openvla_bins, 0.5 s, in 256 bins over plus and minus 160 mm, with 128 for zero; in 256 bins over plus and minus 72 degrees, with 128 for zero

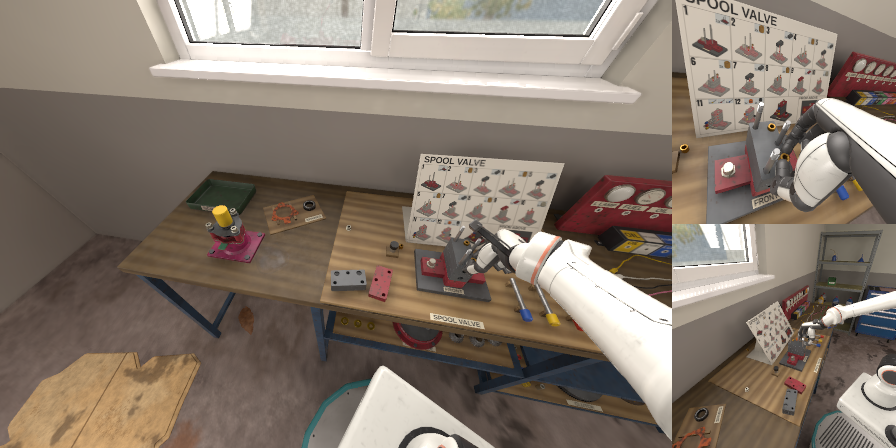R 392 111 647, -17 50 85, 74 -50 45, 2, tips 25 50 154, 26 81 156, 9 64 89, -14 61 79, -31 60 72. Base. Camera 687, 0 -69 -73

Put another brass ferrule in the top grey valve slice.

128 130 130 128 128 128 0 128 128 128 128 128 128 128 128 128 128 128 128 128 128 128 128 128 128
